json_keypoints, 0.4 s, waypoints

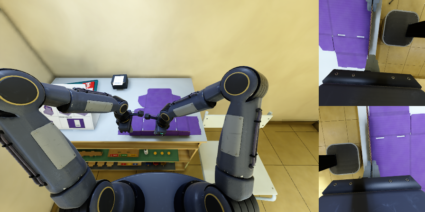R 409 21 62, 5 30 -95, 100 0 6, 3. L 397 165 102, 0 -7 -100, -100 0 0, 0. Base. Head 0 50. Camera 49 1 742, 64 0 -77, 0 -100 0
{"right": {"points": [402.6, -14.3, 176.2, 397.8, 21.2, 61.1, 420.3, 21.2, 62.4]}, "left": {"points": [397.3, 173.8, 221.9, 387.3, 164.8, 102.3, 407.3, 164.8, 102.3]}, "base": [0.0, 0.0, 0.000], "head": [0.001, 0.880]}

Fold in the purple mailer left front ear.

{"right": {"points": [412.6, -15.9, 169.9, 401.0, 21.5, 56.1, 421.1, 21.5, 55.8]}, "left": {"points": [415.3, 190.9, 172.9, 405.4, 164.7, 55.8, 425.4, 164.7, 55.8]}, "base": [0.0, -0.1, -0.001], "head": [0.002, 0.877]}
